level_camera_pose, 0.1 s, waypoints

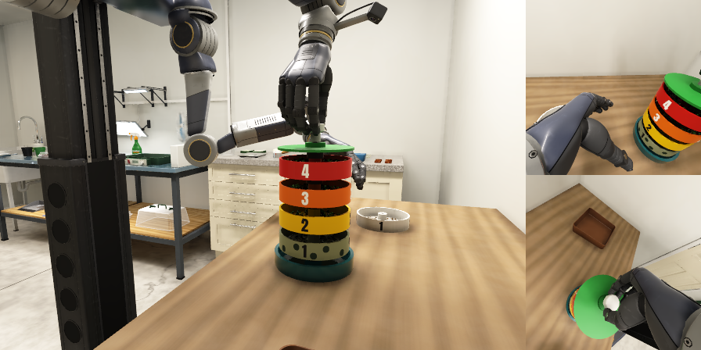R 96 4 572, 11 98 19, -48 22 -85, 25, tips 15 28 124, 21 67 126, 3 68 125, -12 61 122, -28 64 109. L 161 128 729, -27 71 -65, -92 0 38, 96, tips 15 12 123, 21 -106 124, 4 -106 125, -13 -107 122, -28 -104 102. Base. Camera 268, 0 16 99, 100 1 0
R524501393511598519452522415025t500500500i500500500m500500500r500500500l500500500 L540532432473571435408500538096t500500500i500500500m500500500r500500500l500500500 B500500500

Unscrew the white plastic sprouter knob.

R524501393502598522490522403010t502522493i500486496m501493497 L540532432473571435408500539096
